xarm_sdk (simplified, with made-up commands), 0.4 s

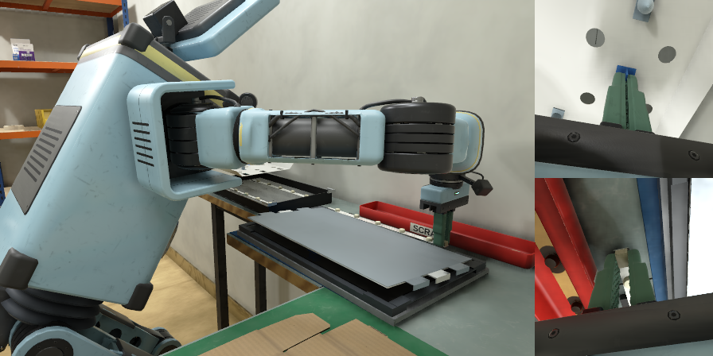R 543 -446 22, -1 -1 -100, -100 5 0, 11. L 573 302 102, 0 0 -100, 100 -7 0, 0. Base. Camera -221 -806 332, 61 77 -22, 78 -62 -2
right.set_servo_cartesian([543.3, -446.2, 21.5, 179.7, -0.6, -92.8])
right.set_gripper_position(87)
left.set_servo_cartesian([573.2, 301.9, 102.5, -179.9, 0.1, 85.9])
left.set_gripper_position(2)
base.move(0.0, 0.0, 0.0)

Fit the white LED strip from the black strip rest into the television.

right.set_servo_cartesian([543.2, -446.2, 33.2, 179.8, -0.6, -92.8])
right.set_gripper_position(58)
left.set_servo_cartesian([573.1, 302.1, 102.4, -179.8, 0.1, 85.9])
left.set_gripper_position(0)
base.move(0.1, -0.1, 0.0)
